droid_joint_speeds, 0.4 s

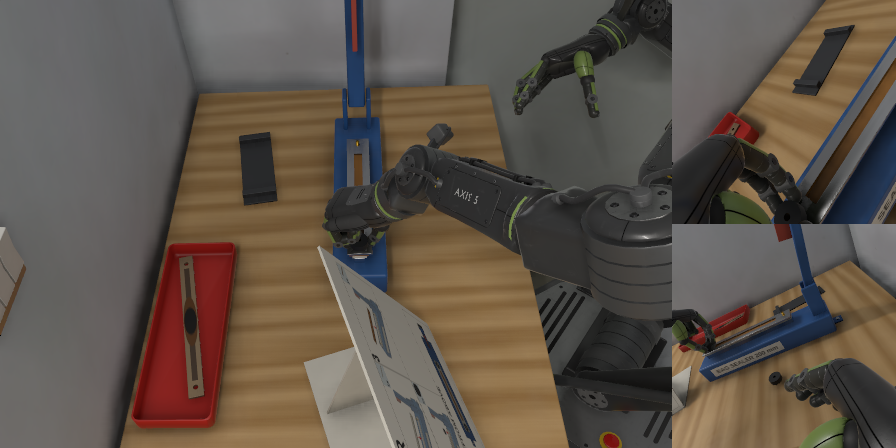R joints 1 15 -33 135 43 -68 54, 276 78 132, -34 81 -47, 94 34 -10, 96, tips 15 -12 123, 21 106 124, 4 106 125, -13 107 122, -28 104 102. L joints 20 101 -46 118 53 -37 59, 390 466 89, 0 -1 -100, -97 -24 1, 17, tips 24 -31 124, 25 -63 126, 5 -62 126, -10 -40 59, -21 -39 53. Torso joints 433. Base. Camera 25 915 839, 42 -47 -78, -78 -63 -5

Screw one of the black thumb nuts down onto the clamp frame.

[0.00, 0.00, 0.00, 0.00, 0.00, 0.00, 0.00, 0.00, 0.000, 0.000, 0.000, 0.000, 0.000, 0.000, 0.000, 0.000, 0.000, 0.000, 0.000, 0.000, 0.000, 0.000, 0.000, 0.02, 0.06, 0.07, 0.03, 0.14, -0.04, -0.08, 0.44, -0.017, 0.053, -0.002, -0.002, -0.052, -0.002, 0.002, -0.045, -0.002, 0.000, 0.000, 0.004, 0.000, 0.000, 0.007, 0.000, 0.000, 0.000, 0.000]
